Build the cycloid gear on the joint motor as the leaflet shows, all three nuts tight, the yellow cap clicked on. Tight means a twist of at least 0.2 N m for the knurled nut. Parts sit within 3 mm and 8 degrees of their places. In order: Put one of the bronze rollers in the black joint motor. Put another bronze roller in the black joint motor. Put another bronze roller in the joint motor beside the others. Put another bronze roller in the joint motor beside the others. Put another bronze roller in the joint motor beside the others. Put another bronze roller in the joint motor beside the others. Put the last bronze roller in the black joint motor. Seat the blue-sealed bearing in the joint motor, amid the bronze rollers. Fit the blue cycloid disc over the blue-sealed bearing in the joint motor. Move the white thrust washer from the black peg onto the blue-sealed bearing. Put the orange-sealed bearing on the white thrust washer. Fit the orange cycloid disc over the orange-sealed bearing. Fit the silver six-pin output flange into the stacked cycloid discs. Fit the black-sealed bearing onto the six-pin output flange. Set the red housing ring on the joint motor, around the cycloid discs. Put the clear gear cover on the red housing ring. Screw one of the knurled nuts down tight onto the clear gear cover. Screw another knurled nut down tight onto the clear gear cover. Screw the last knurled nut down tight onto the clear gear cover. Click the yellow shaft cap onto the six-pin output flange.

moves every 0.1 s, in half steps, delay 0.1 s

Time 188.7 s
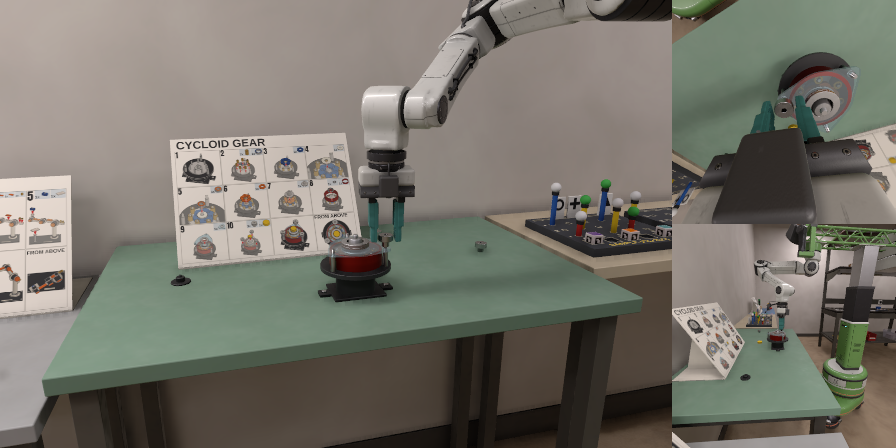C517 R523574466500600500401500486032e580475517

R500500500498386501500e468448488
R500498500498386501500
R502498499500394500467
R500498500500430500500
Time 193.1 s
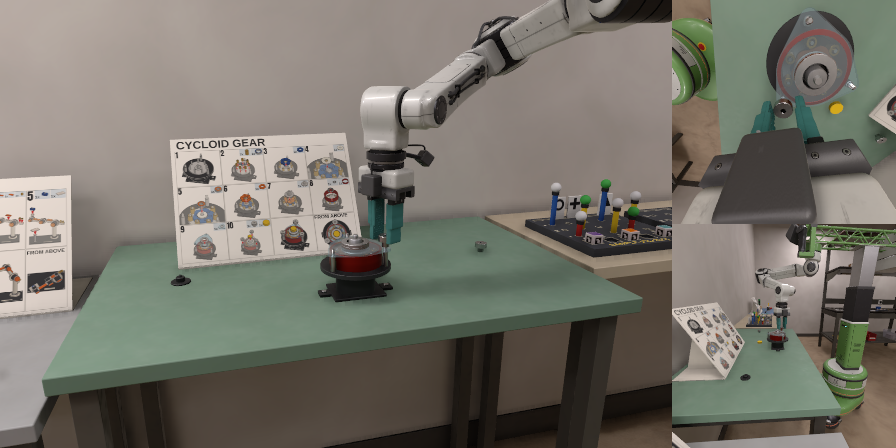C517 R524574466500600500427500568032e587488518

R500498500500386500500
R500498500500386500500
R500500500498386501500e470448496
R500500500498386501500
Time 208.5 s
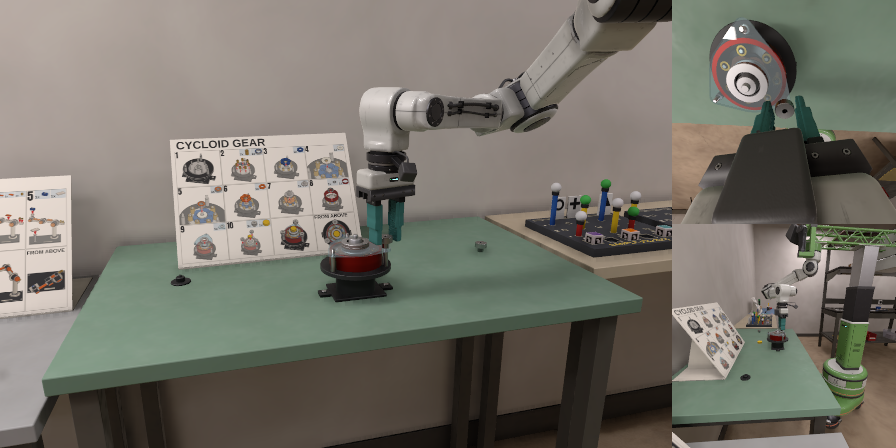C517 R524575466500600500582500558032e598516509

R500500500498386501500
R502498499500386500500
R500498500500386500500
R500498500500386500500
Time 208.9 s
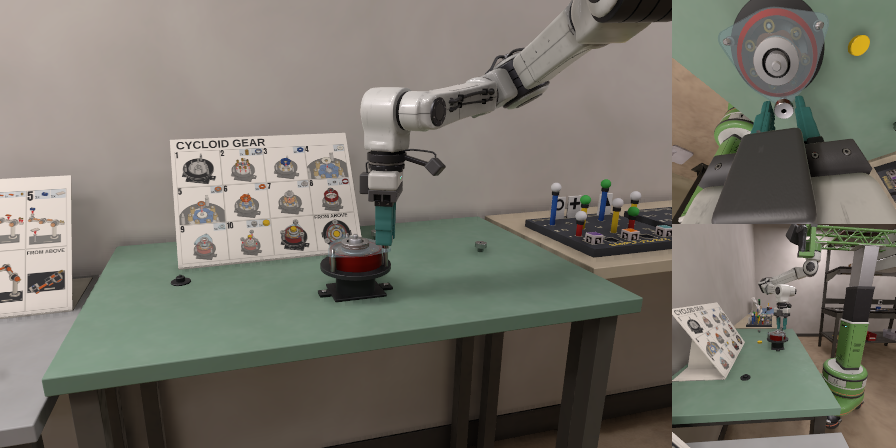C517 R524575466500600500512500599032e594505514

R500500500500386500500e474440515
R500500500500386500500
R500498500500386500500
R500498500500386500500e472440507
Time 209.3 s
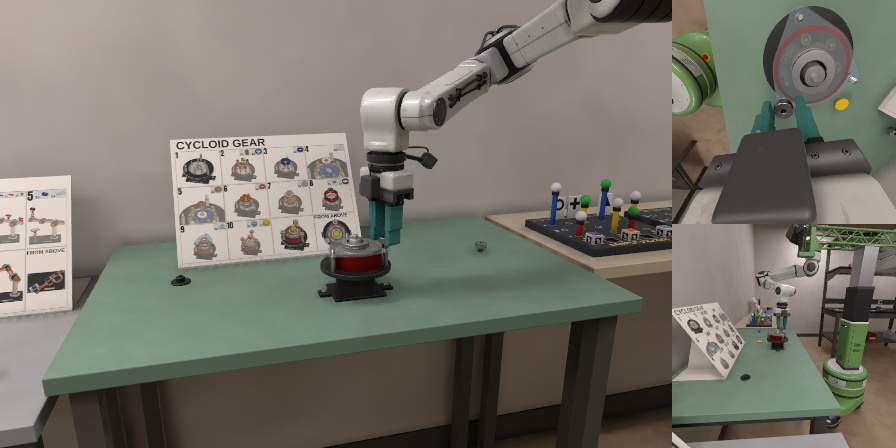C517 R523575466500600500435500576032e589493517

R502498499500384500500
R500498500500384500500
R500498500500386500500e466444496
R500500500500386500500
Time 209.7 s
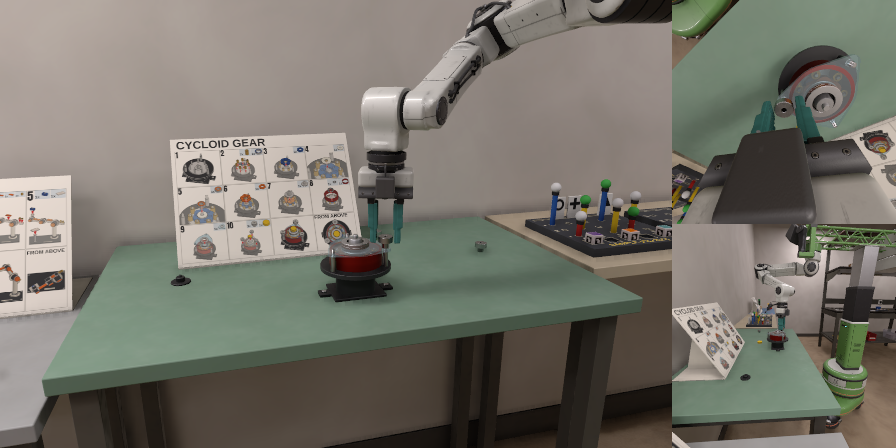C517 R524575466500600500400500502032e583481518

R500500500500386500500
R500500500498386501500e469450490
R500498500498386501500
R501498502500400500468
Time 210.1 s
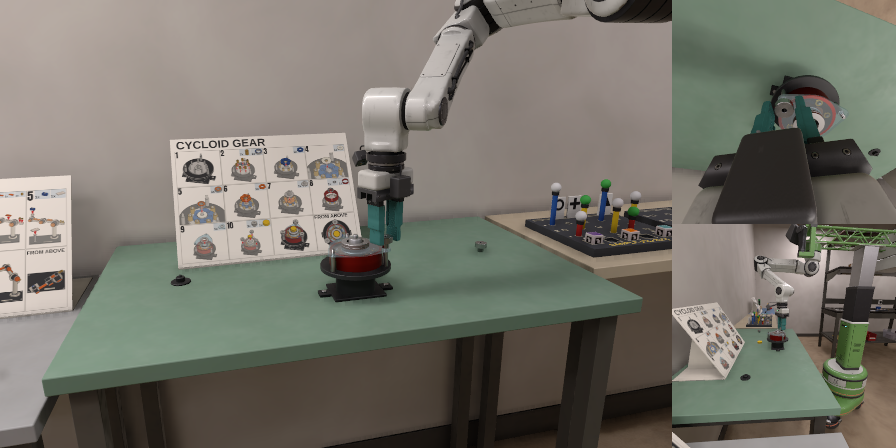C517 R523575466500600500431500428032e576470516

R500500500500440500500
R499500498500478500500e500504500
hold
hold
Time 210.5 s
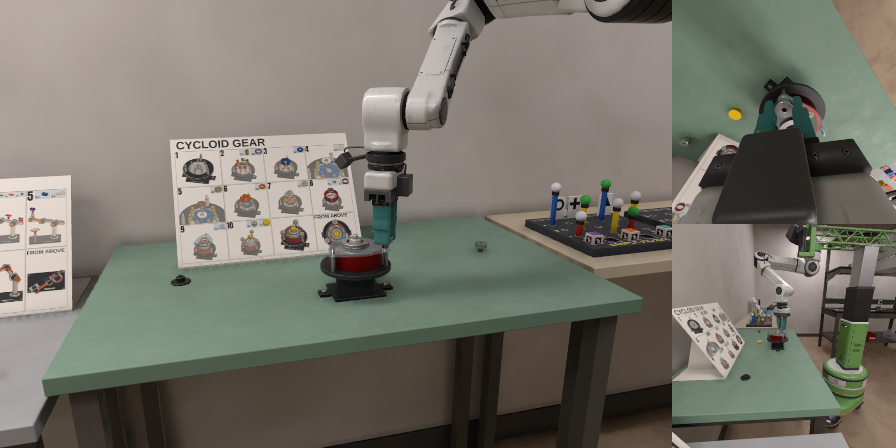C517 R523575466500600500462500407025e572465515

hold
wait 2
R503500501500546500500
R503500501500592500500
R501500502500614500500e532548512
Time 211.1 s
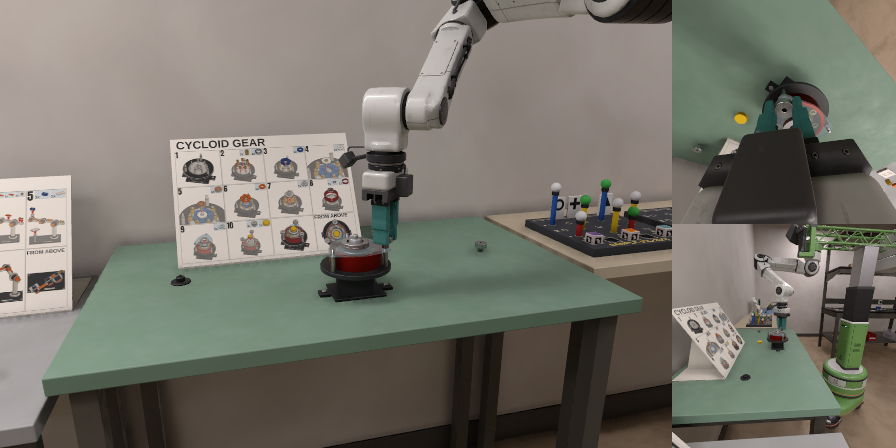C517 R523575466500600500443499418025e574467516

R500500500500614500500
R500500500500614500500
R500500500500614500500
R500500500500616500500e531554501
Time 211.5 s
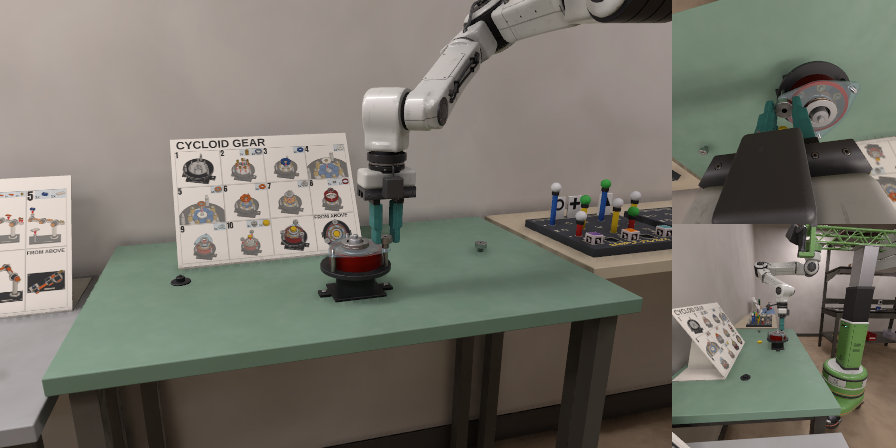C517 R524575466500600500401500486024e581478518

R500500500500616500500
R500500500500614500500
R500500500500614500500e528558493
R498500501500614500500
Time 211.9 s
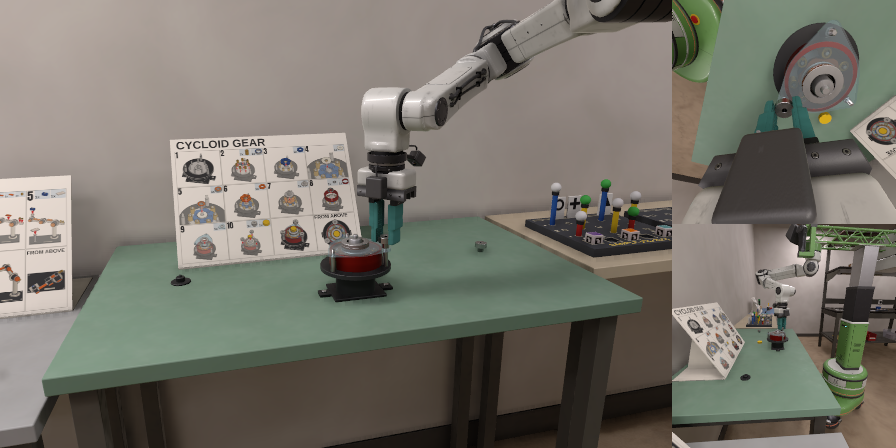C517 R524575466500600500423500564024e588490517

R498500501500614500500
R498500501500614500500e527558487
R498500501500614500500
R498500501500616500500
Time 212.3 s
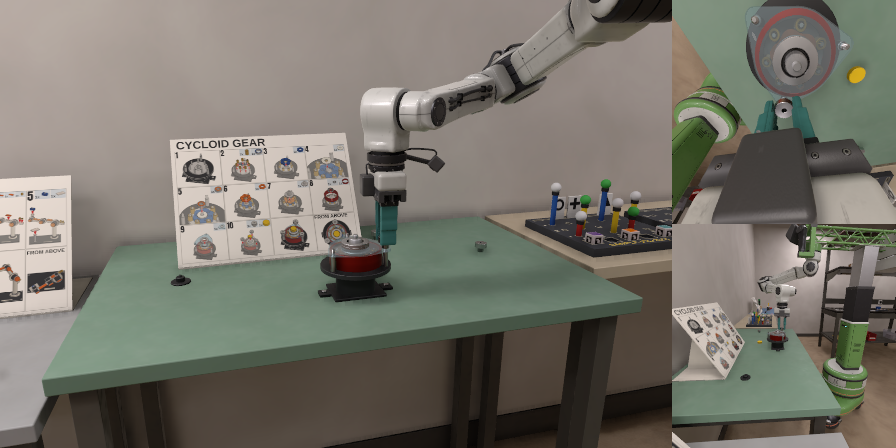C517 R524575466500600500496500600024e593502515

R498500501500616500500e523562476
R498498501501614502500
R498498501501614502500
R498498501501614502500e519562464
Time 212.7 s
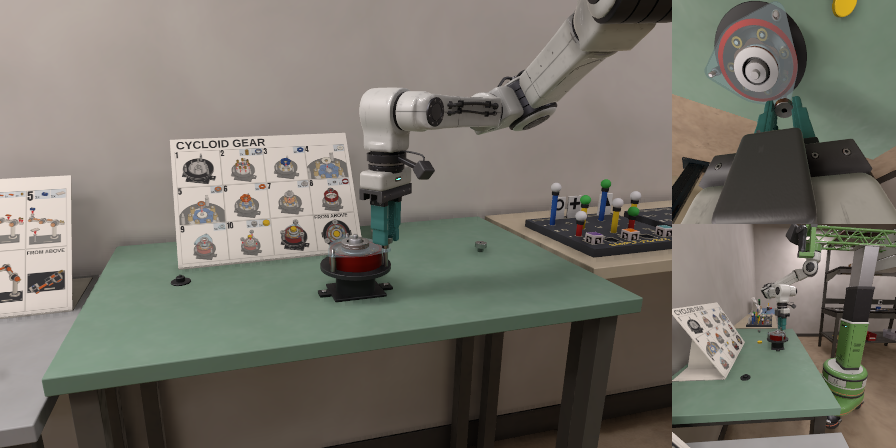C517 R524575466500600500571500570024e598516510

R498498501500614500500
R499498503500614500500e512562456
R499498503500608500510
R499498503503570501508e505528476
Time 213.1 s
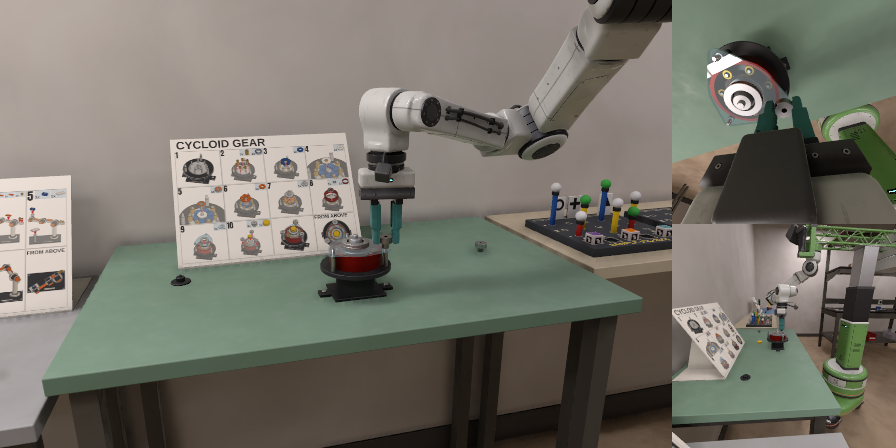C517 R524575466500600499600500495024e601529501

R499498503503522501500e499486510
R499498503500468500500e492450539
R499500498500426500500
R501500497500402500500e487438542
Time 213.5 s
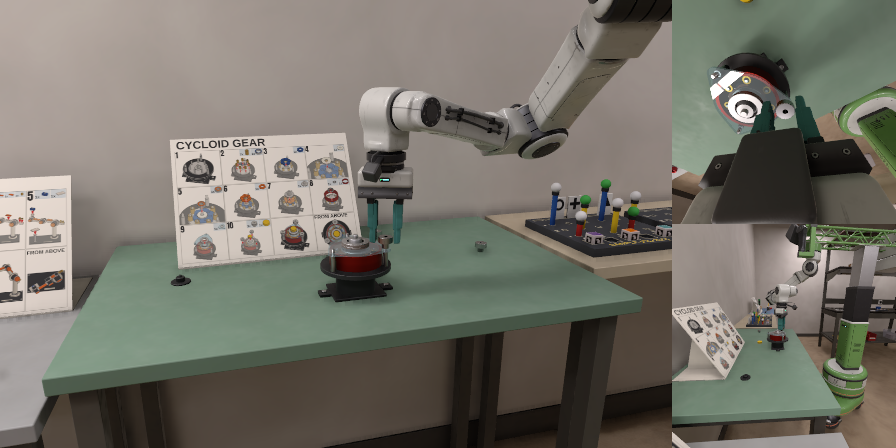C517 R523575467500600500600500491032e601529501

R501500497498392501500
R502500499498388501500e484434537
R500500500500386500500
R500498500500386500500e483452523
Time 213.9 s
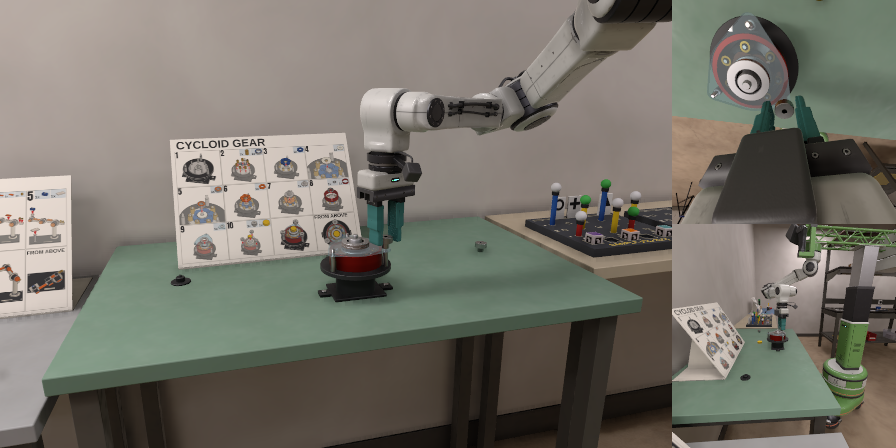C517 R524575466500600500577500564032e598516509

R500498500500386500500
R502498499500386500500
R500498500500386500500
R500500500500386500500e475438516
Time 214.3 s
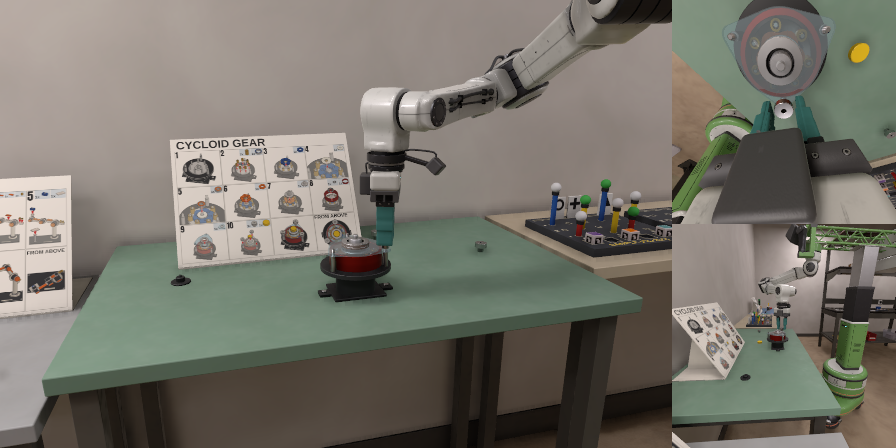C517 R524575466500600500504500600032e594505514

R500500500500386500500
R500498500500386500500
R500498500500386500500e473440509
R500498500500384500500
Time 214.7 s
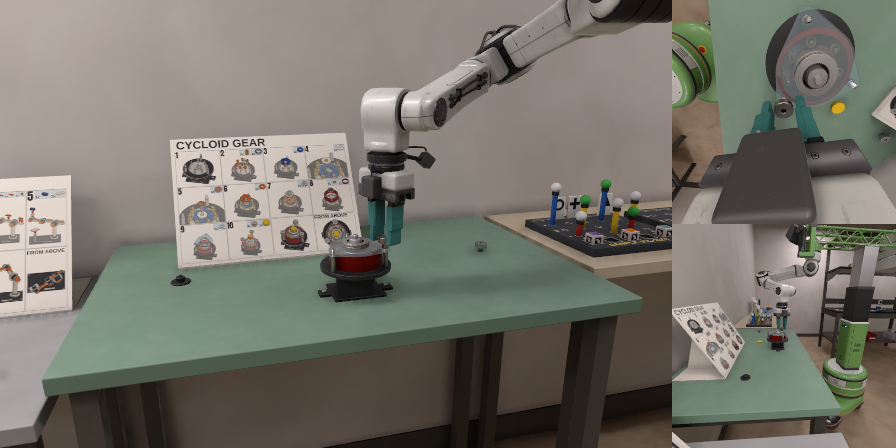C517 R523575466500600500429500570032e589493517

R500500500500384500500
R502500499499386498500e468444500
R500498500500386500500
R500498500500386500500e465442495
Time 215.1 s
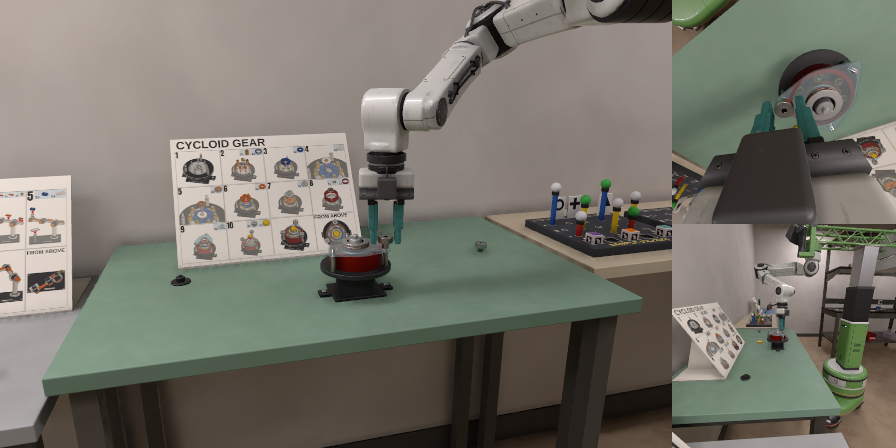C517 R524575466500600500400500494032e582480518

R500498500500386500500
R500498500498386501500
R500500500498386501467e468446488
R500500500500414500500e476466490
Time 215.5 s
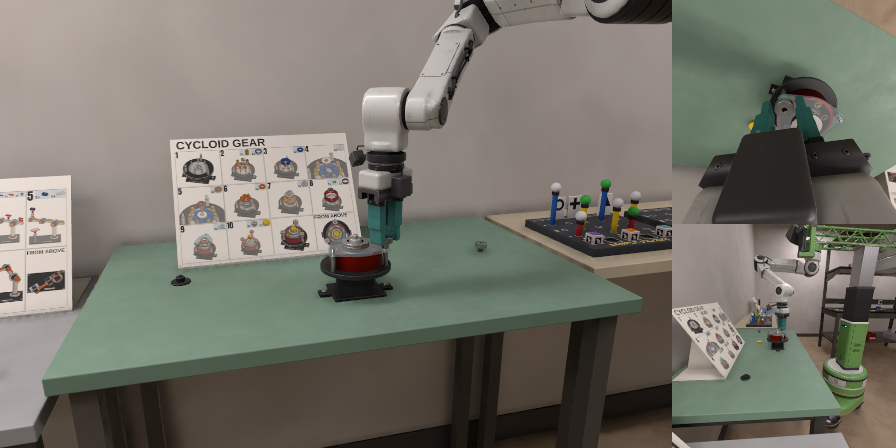C517 R524575466500600500437499422032e576469516

R500498500500458500500
R502500499500518500500e524536510
R500500500500572500500
R501500502500606500500
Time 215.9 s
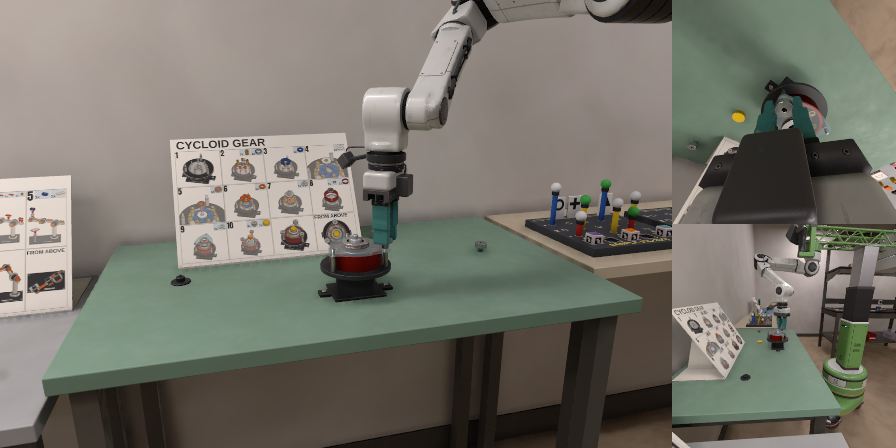C517 R523575466500600500450500414025e574467516

R500500500500616500500
R500500500500616500500
R500500500500616500500e531554503
R500500500500616500500
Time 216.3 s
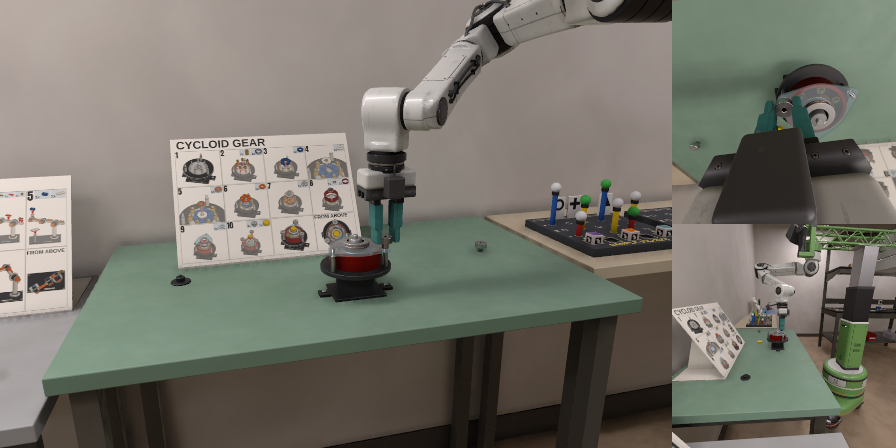C517 R524575466500600500402500478025e582480518

R500500500500614500500
R500500500500616500500e529556495
R499500498500616500500
R497500499500596500500
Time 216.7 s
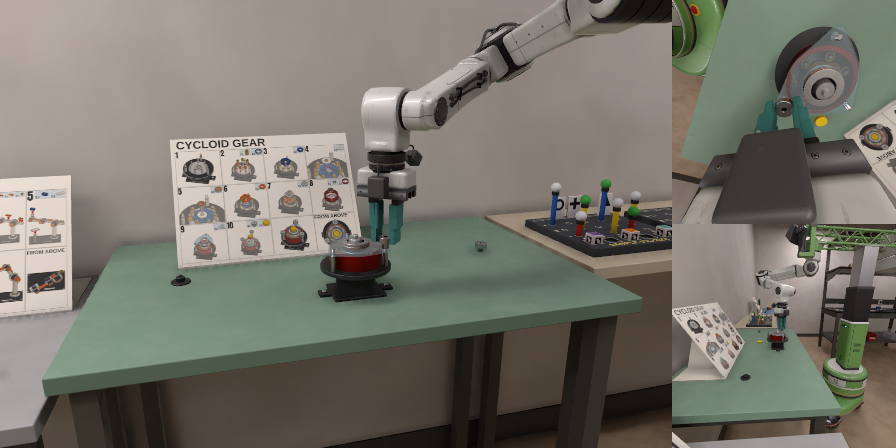C517 R524575466500600500418500558025e589491517

R497500499500566500500
R498500501500546500500
R498500501500540500500
R498500501500540500500e507516496
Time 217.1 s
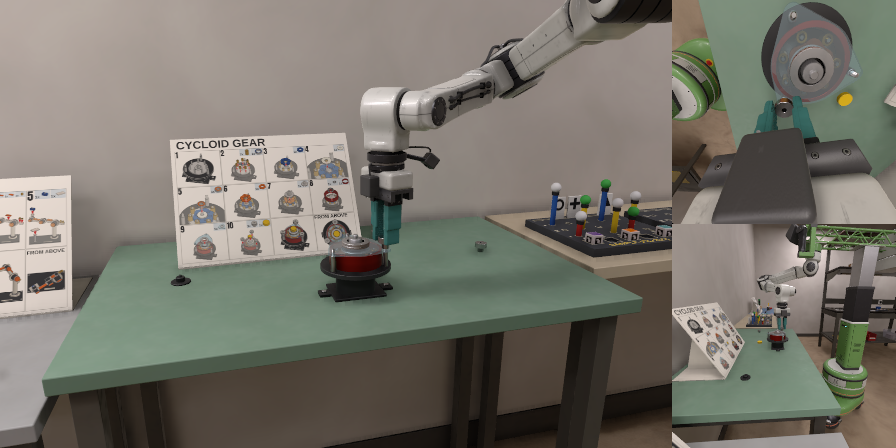C517 R524575466500600500453500588025e592500515

R498500501500538500500
R501500502500556500500
R501500502500586500500
R500500500500608500500e515546482
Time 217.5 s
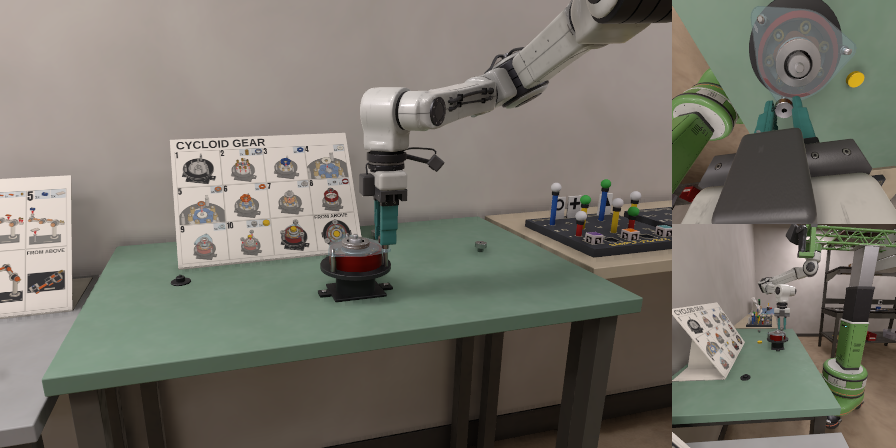C517 R524575466500600499488501599025e594505514

R498500501502616499500e511540482
R498500501500596500500
R500500500500566500500
R502500499500546500500
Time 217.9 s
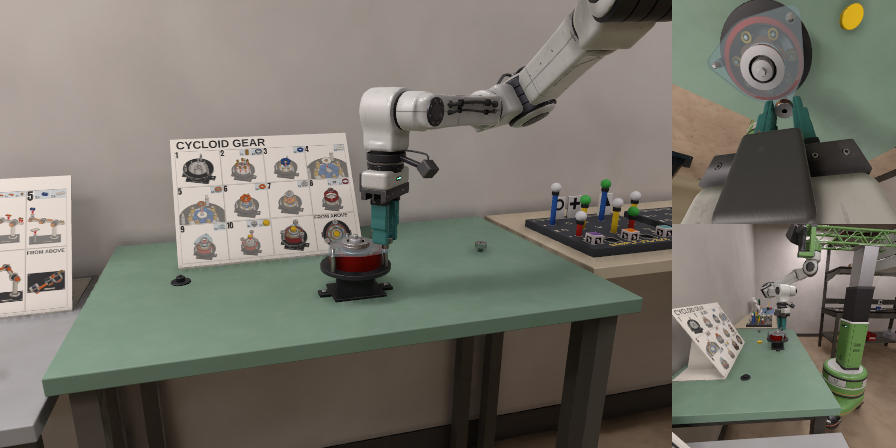C517 R523575466500600500557500582026e597514510

R500500500500540500500e506520490
R500500500500538500500
R500500500500538500500
R502500499500558500500
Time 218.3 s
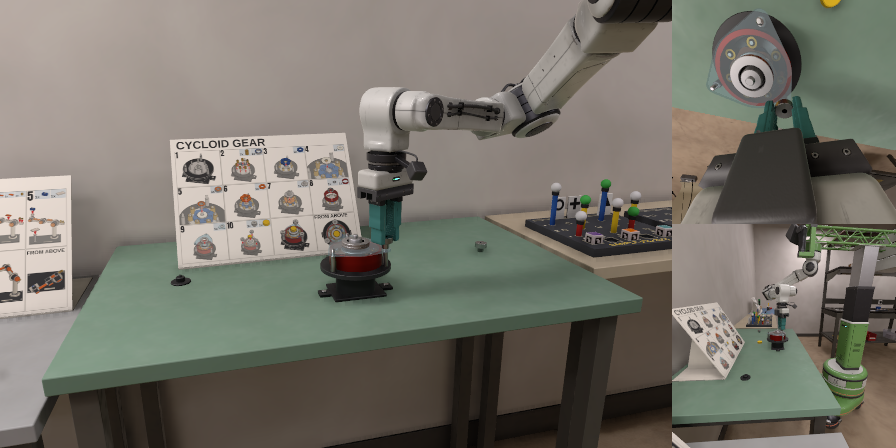C517 R523575466500600500578500563025e599519508

R500500500500588500500e510548469
R500500500500590500500
R500500500500566500500
R499500498500544500500e501514490
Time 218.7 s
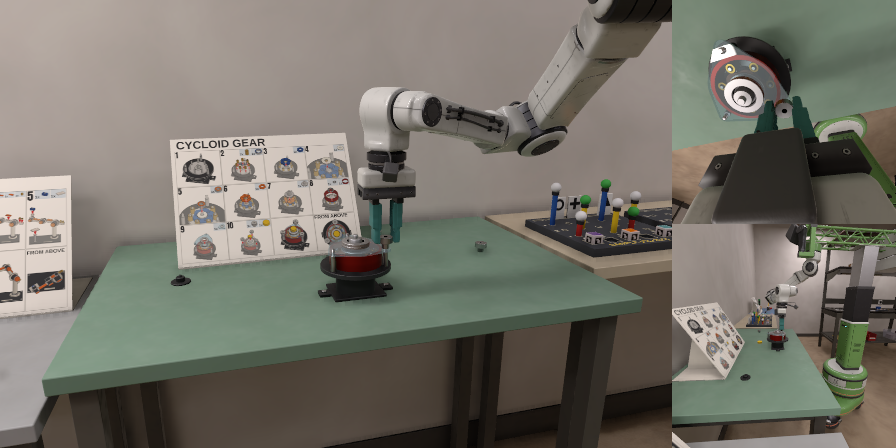C517 R524575466500600500599500512025e601528502

R499500498500538500500e499504498
R499500498500538500500
R499500498500538500500
R500500500500530500500
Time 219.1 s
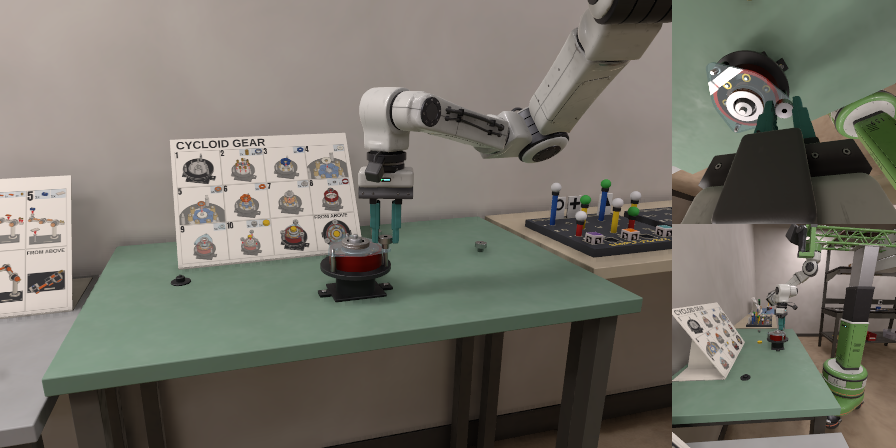C517 R524575466500600500599500484025e601530500

R500500500500516500500
hold
hold
R500500500500500500510e499486510
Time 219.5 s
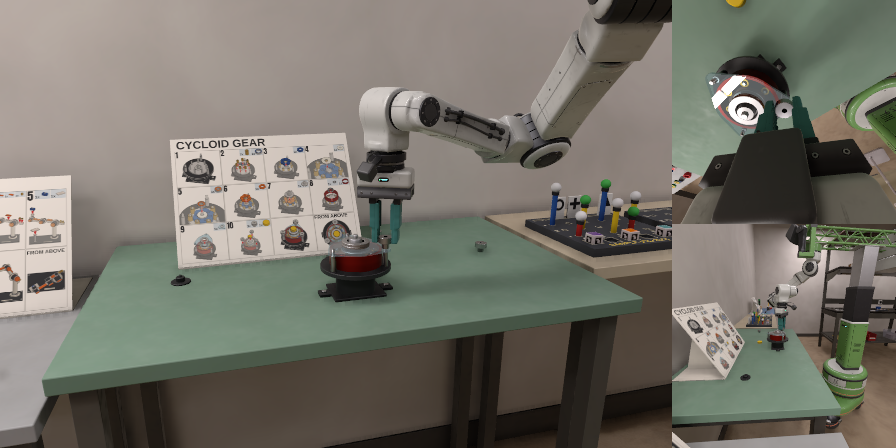C517 R524575466500600500597500474025e601533498

R498500501500494500508e497470523
R500500500500464500500e492450539
R500500500500428500500
R500500500500404500500e489438541
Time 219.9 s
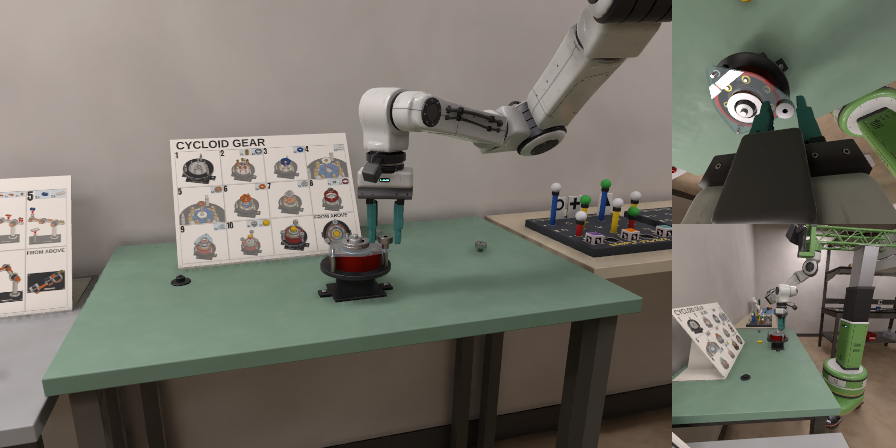C517 R524575466500600500600500491035e601527502

R500500500498394501500
R500498500498388501500e483434535
R502498499500386500500e485448527
R500498500500388500500
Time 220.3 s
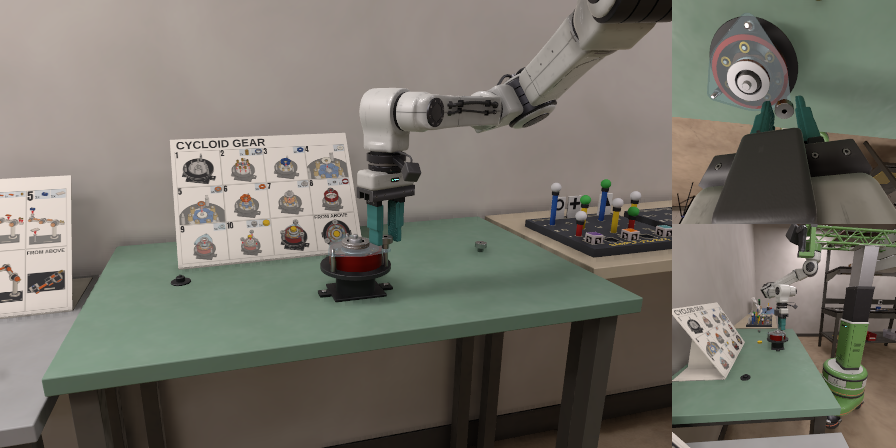C517 R523575467500600500577500564033e597514510

R501500497500388500500
R500500500500386500500
R500500500500386500500e479440519
R500498500498388501500
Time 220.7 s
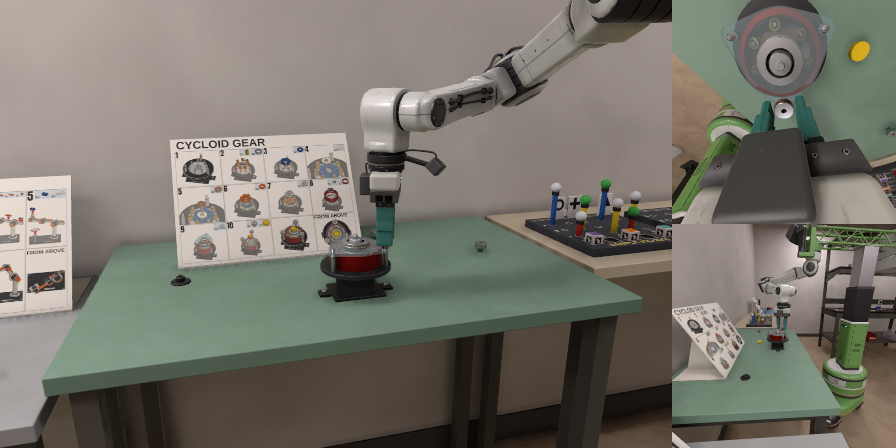C517 R524575466500600500505500600033e594504514

R500498500500388500500
R500498500500386500500e471442510
R500500500500386500500
R500500500500388500500e471442505
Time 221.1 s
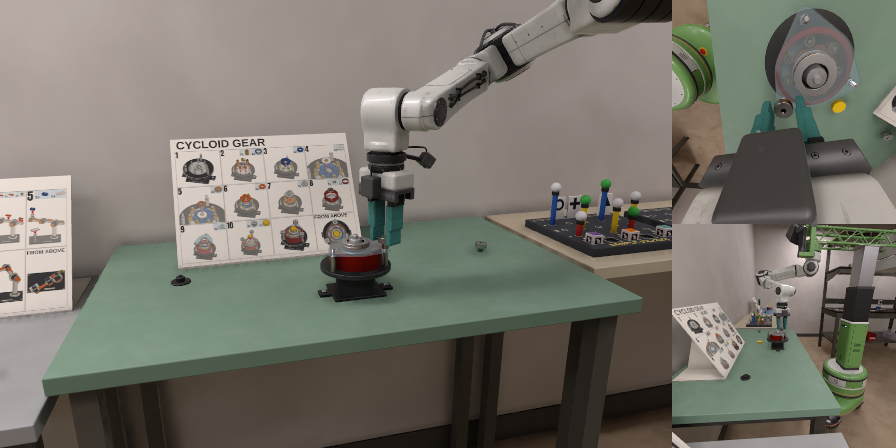C517 R523575466500600500430500572033e588492517

R500498500500388500467
R500498500500414500500
R502498499500458500500
R502500499500488500500
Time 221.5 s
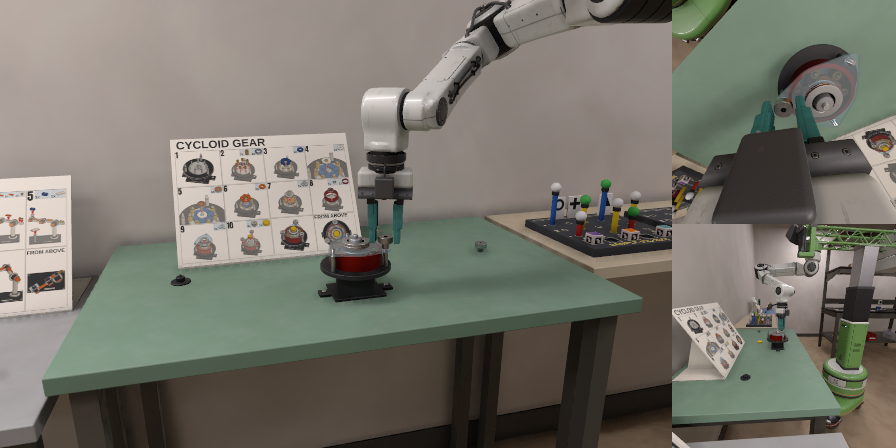C517 R524575466500600500401500512033e583481518

hold
hold
hold
hold
R500500500500546500500e510514501
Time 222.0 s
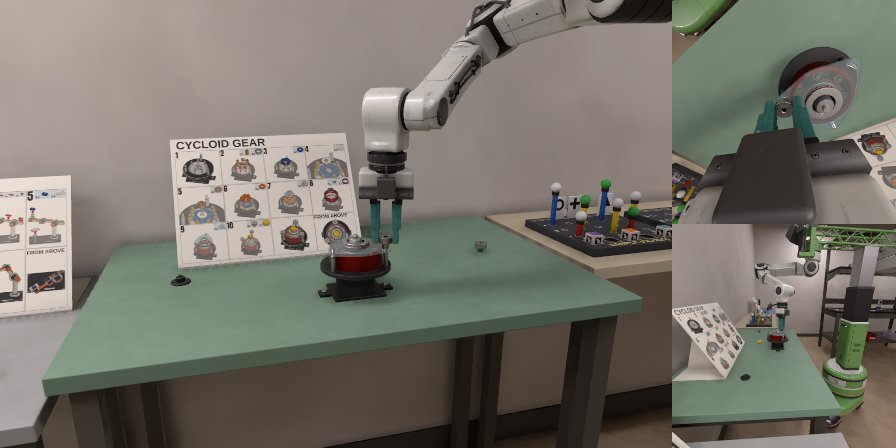C517 R524575466500600500400500510025e583480518

R500500500500592500500
R500500500500612500500
R498500501500614500500e529560495
R497500499499616498500
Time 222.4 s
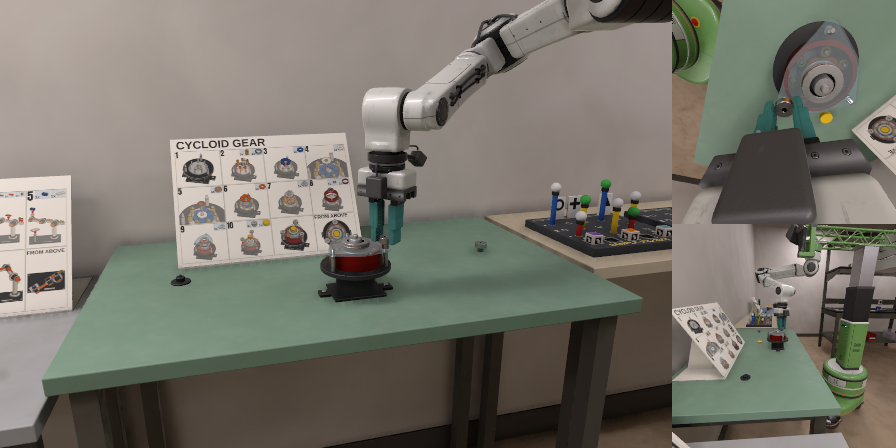C517 R524575466500600500425500566026e587487518

R498500501500614500500e525556491
R498500501500614500500
R501500502500610500500
R500500500499584498500e515542487
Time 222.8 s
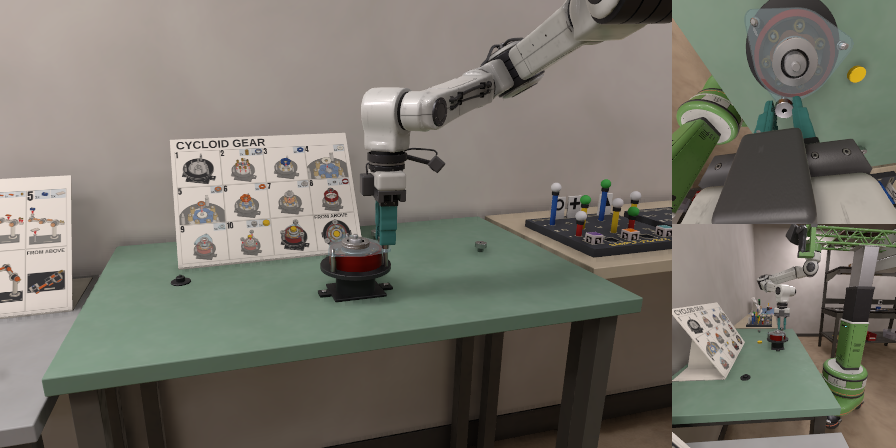C517 R523575466499600500497500600026e592499516

R501500502499556498500
R498500501500542500500
R500500500500538500500
R500500500500538500500
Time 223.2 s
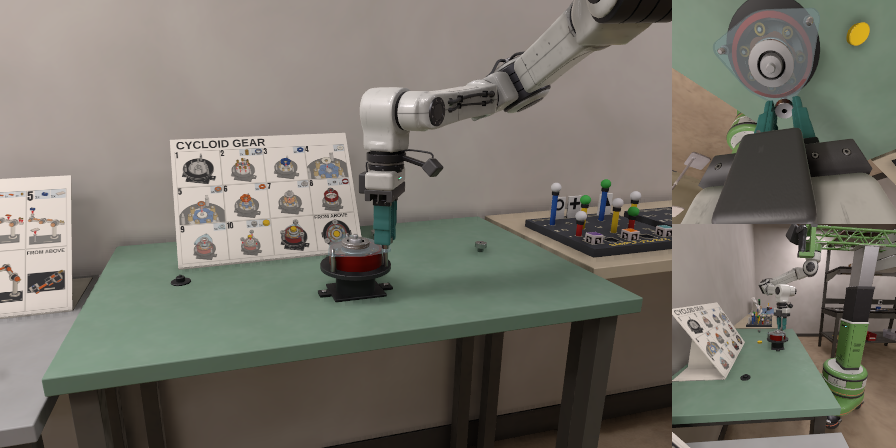C517 R523575466500600499538501593025e595507513

R500500500500538500500
R500500500500538500500
R500500500500538500500e505516493
R500500500500538500500
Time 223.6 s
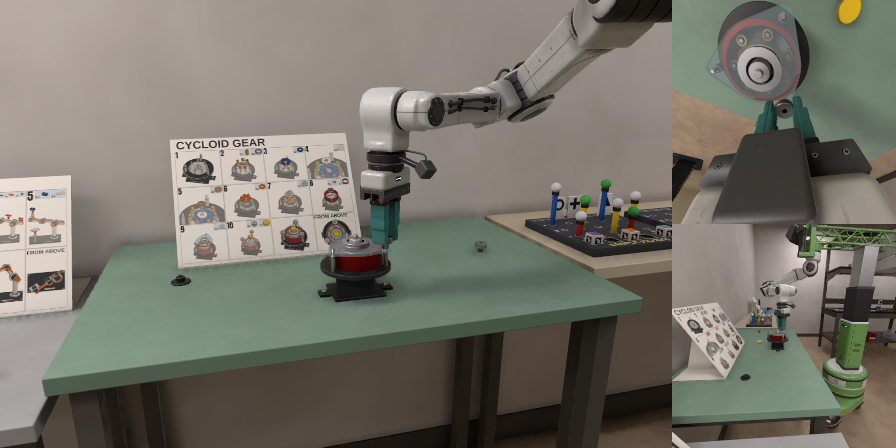C517 R523575466500600499561501579025e597512511

R500500500500538500500
R502500499500538500500
R502500499500542500500
R500500500500568500500e510536481
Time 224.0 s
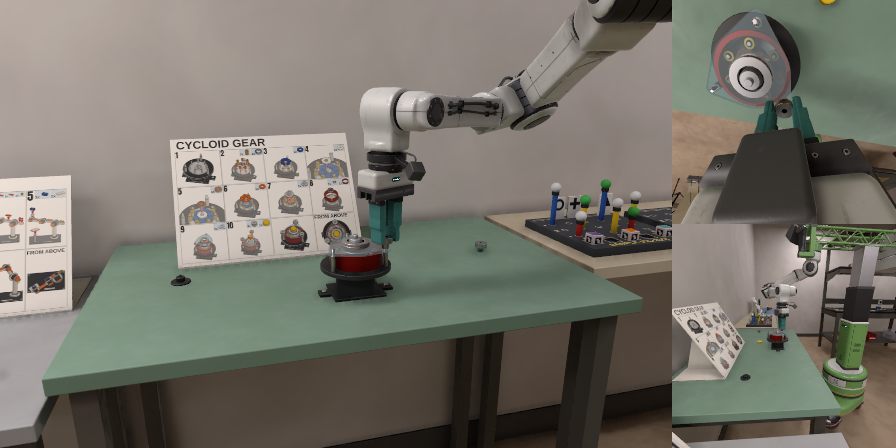C517 R524575466500600500580500559025e598515510

R498500501500592500500
R500500500500582500500
R499500498500556500500
R499500498500542500500e504520486
